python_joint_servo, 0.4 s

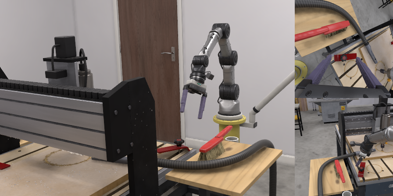R joints -6 5 24 90 4 28 121, 528 64 1040, 55 9 -83, 75 -50 44, 80. Camera 1885 839 1468, -79 -58 -22, -58 81 -5
arm.servo_j([-0.106, 0.084, 0.422, 1.562, 0.070, 0.486, 2.119])
arm.gripper.move(0.080)

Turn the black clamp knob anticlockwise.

arm.servo_j([-0.060, 0.143, 0.459, 1.553, 0.024, 0.343, 2.739])
